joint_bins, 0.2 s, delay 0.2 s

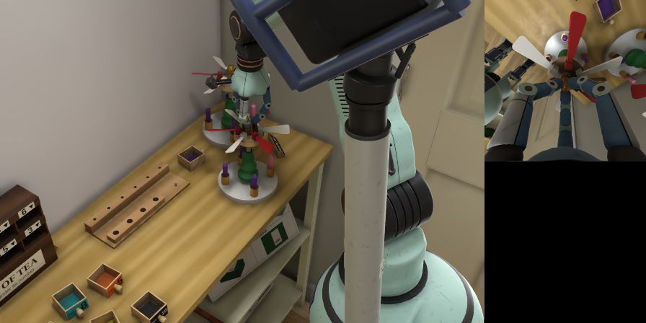R joints 28 16 107 5 50 44, 392 -209 995, -1 1 -100, 27 -96 -1, 10, tips 0 -12 146, 12 7 146, -11 7 146. Torso joints 271. Base. Camera -197 725 1815, 41 -63 -65, -83 -55 1

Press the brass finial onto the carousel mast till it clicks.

128 129 128 128 126 128 44 128 128 128 127 128 127 128 128 127 128 128 128 128
